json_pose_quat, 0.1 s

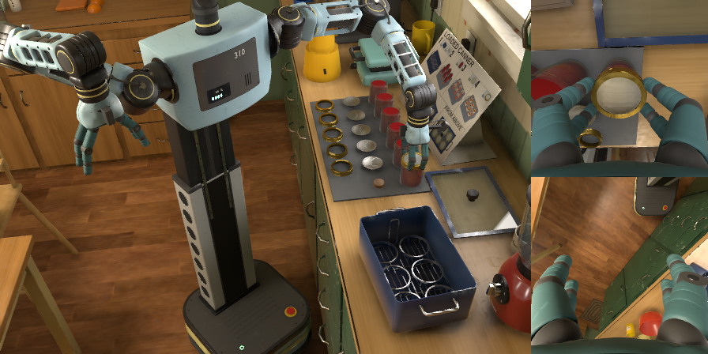R 261 -396 1410, 0 0 -100, 0 100 0, 112, tips 19 -66 131, 19 66 131, -19 66 131, -19 -66 131. L 406 425 1011, 1 0 -100, 80 -60 1, 56, tips 19 35 130, 19 -37 131, -19 -36 131, -19 35 131. Base. Camera 1195 -673 2081, -62 44 -65, 62 78 -8
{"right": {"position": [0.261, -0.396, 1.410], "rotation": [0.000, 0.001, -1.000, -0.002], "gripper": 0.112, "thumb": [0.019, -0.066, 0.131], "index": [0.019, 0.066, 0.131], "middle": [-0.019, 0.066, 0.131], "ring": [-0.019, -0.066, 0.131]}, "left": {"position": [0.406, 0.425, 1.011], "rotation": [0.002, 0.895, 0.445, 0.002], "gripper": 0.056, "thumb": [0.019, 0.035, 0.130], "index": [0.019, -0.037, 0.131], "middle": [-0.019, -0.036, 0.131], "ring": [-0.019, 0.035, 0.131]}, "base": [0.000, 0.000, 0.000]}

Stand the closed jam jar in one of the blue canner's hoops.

{"right": {"position": [0.262, -0.395, 1.410], "rotation": [0.001, 0.001, -1.000, -0.001]}, "left": {"position": [0.406, 0.426, 1.003], "rotation": [0.002, 0.971, 0.239, 0.001], "gripper": 0.041, "thumb": [0.018, 0.012, 0.125], "index": [0.019, 0.000, 0.119], "middle": [-0.019, 0.000, 0.121], "ring": [-0.019, 0.001, 0.120]}}
